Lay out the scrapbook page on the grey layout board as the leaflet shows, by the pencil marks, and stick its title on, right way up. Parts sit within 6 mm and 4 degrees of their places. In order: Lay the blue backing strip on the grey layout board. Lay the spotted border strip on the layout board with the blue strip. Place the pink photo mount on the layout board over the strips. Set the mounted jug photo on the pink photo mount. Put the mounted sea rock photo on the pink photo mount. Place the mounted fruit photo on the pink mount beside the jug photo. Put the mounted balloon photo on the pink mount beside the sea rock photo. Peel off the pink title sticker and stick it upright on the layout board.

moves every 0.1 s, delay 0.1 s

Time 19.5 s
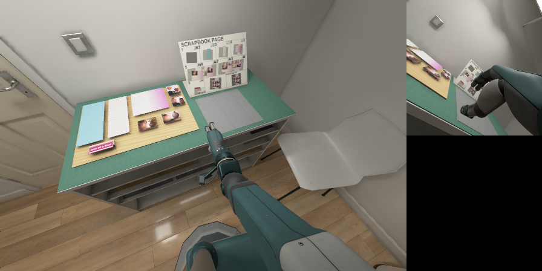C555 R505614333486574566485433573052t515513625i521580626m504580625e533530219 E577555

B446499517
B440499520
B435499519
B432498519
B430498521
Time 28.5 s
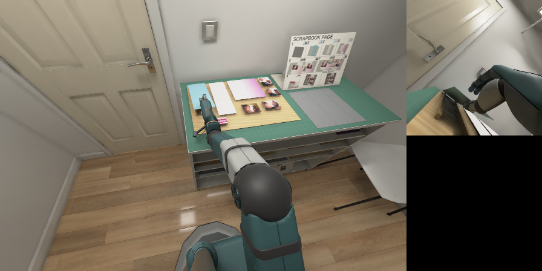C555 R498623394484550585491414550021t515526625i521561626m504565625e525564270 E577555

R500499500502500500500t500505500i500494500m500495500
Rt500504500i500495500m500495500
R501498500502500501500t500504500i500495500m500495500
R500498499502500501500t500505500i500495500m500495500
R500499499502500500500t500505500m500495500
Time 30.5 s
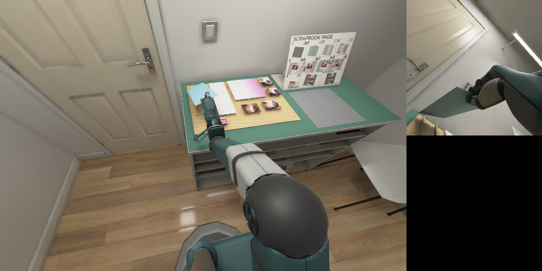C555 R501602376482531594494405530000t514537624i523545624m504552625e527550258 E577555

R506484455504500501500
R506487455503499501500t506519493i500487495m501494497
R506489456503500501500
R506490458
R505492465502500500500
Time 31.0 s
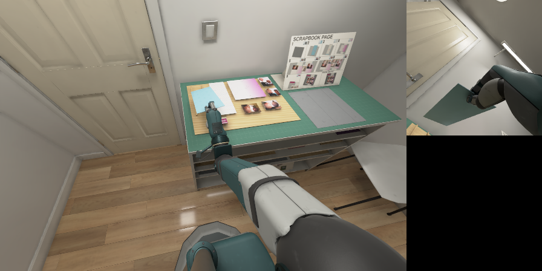C555 R504595353481525595495403525000t513538624i519548625m504551624e529539243 E577555

R504495475
R502498487
hold
hold
hold
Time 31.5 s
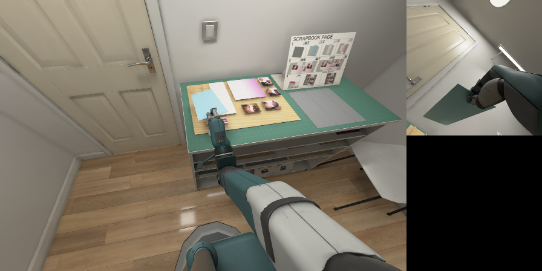C555 R505594346481524595495403524000t513538624i519548625m504551624e530537238 E577555

B502500500
B509500499
B519500498
R502500500 B530500498
B539500497
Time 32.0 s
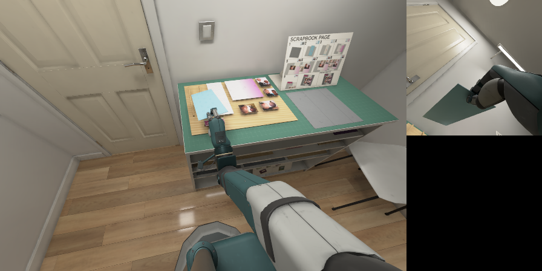C555 R505594346481524595495403524000t513538624i519548625m504551624e529537238 E577555

B548500496
Rt507519492i500489495m500494496 B555500495
B561500495
B565500495
B568500494
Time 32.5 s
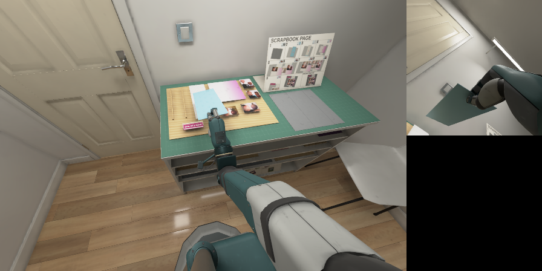C555 R505594346481524595495403524000t514538624i517549625m504550623e530537238 E577555

B569500494
Ri502486494m501496498 B569499493
B567499494
B564500496
Rt503519493i495490496m500494497 B558500497
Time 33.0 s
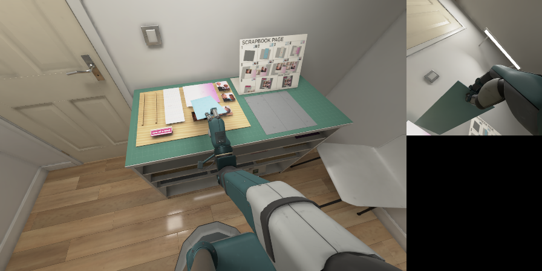C555 R505594346481524595495403524000t517538624i526547625m505552624e530537238 E577555

B551500495
B544500496
Ri495488495m501493496 B535500497
B525500497
B515500498
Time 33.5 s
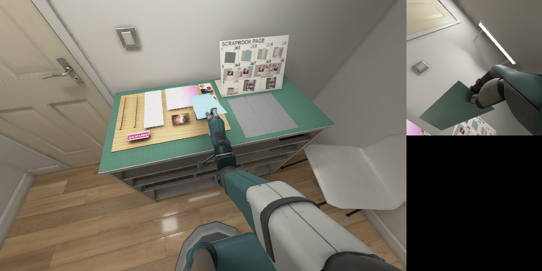C555 R505594346481524595495403524000t516539624i521549625m504551624e529537238 E577555

B507500500
B507500501
Ri501486494 B515500502
B526500502
B536500503
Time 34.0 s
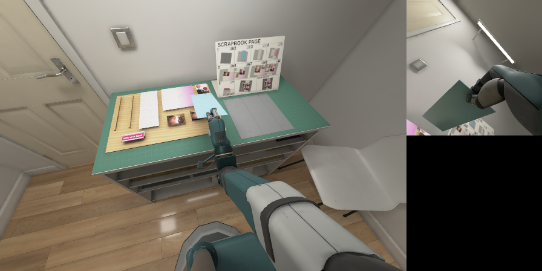C555 R505594346481524595495403524000t517538624i525547625m505551624e531537238 E577555

Rt502519492i494491496 B545500503
B553500504
B558500505
Ri498487495 B563500505
B567500505
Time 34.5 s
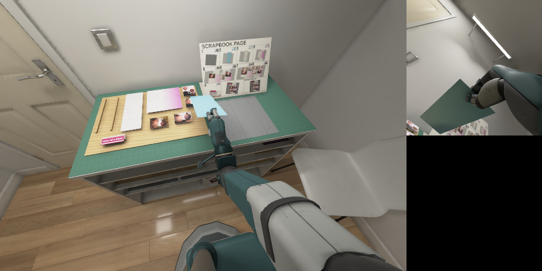C555 R505594346481524595495403524000t516539624i519550625m505550623e531537239 E577555

Ri500486494 B569500506
B570500506
Rm500497499 B568500506
B565500506
B561501505
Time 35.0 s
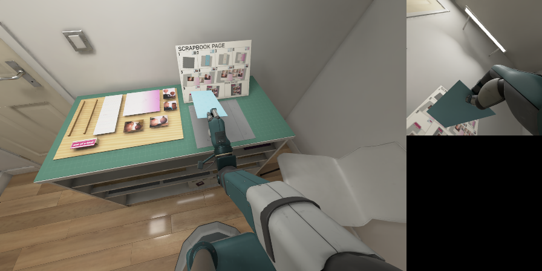C555 R505594346481524595495403524000t516537624i518548625m505549623e530537238 E577555

B555500504
B547500502
B539500503
B530500503
B520500501
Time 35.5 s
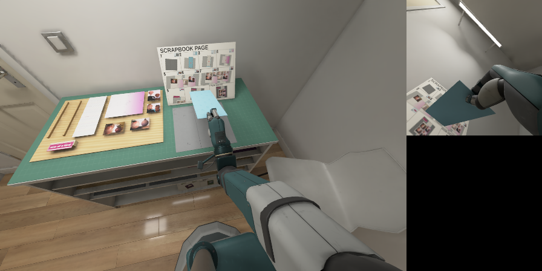C555 R505594346481524595495403524000t516537624i518548625m505549623e528537238 E577555

B510500501
Rt502520492m500497498
hold
hold
hold
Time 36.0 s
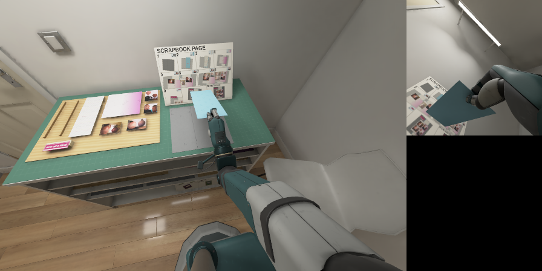C555 R505594346481524595495403524000t515538624i518548625m505549623e530537238 E577555

hold
R499509500499500500500
R498520500498500500500
R497527501498499500500
R497528501498499500500
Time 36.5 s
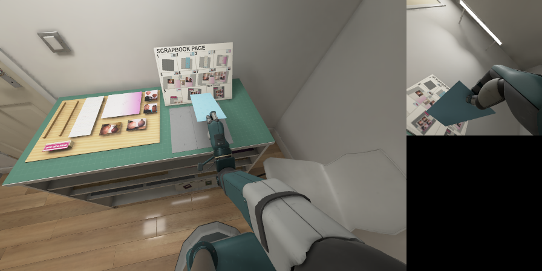C555 R505601346481527594495404526000t515538624i518548625m505549623e529539243 E577555

R498528500498500499500
R498526500498500499500
R498521500
R499514500
R500511499
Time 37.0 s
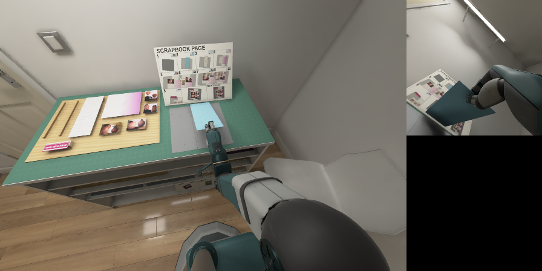C555 R504613346481529594494404529000t515538624i518548625m505549623e527545251 E577555

R500509499
R500510498
R501508497
R501505497
hold
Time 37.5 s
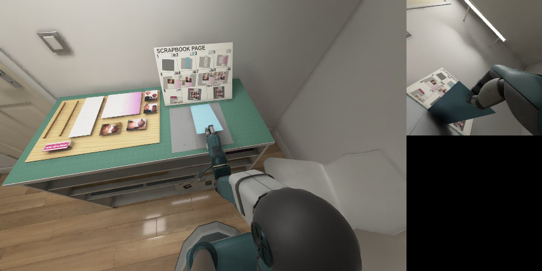C555 R504617345481529594494404529000t515538624i518548625m505549623e527548255 E577555

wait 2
Rt501510497i501493498m500499500
R500500500t500499500i500501500m500499500
Rt500498500i499502501m500502500
Rt500496500i499504501m500504500
Rt500491500i498515501m500511501
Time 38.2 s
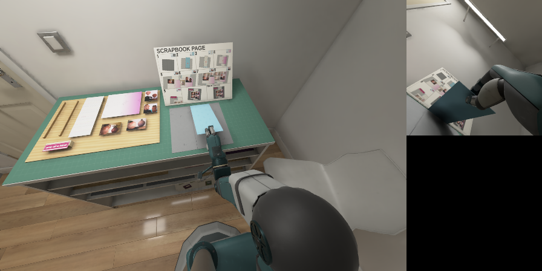C555 R504618345481529594494404529000t515535624i518550625m505550623e526548255 E577555

Rt500491500i501517501m500513501
Ri501513500m500510501
Rt500498500i502504499m500505501
Ri503499499
hold
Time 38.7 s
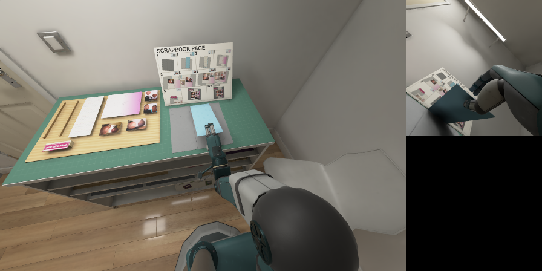C555 R504618345481529594494404529023t515526624i519565625m505564625e526548255 E577555

hold
hold
R500505498498500500500
R500514495495500499500
R500521495491500498500
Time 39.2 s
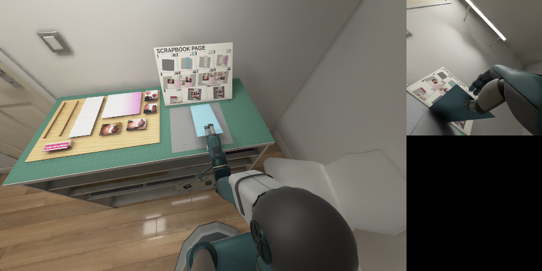C555 R504620344481532593493405532022t515526624i521564625m505564625e526548255 E577555

R500522496486500498500
R500519498484500497500
R500516498482500496500
R499514499482500496500
R499511500483500496500
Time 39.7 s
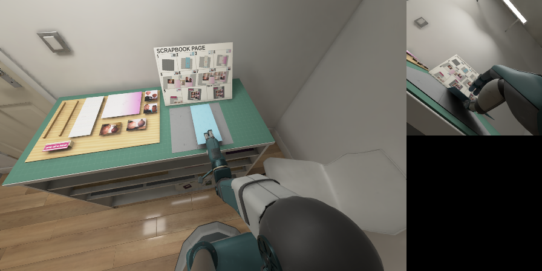C555 R504632343483558579488419557022t515527624i521564625m505564625e527544250 E577555

R500509500485500497500
R500506498487500498500
R500503496490500498500
R501501494492500498500
R502500493493500498500
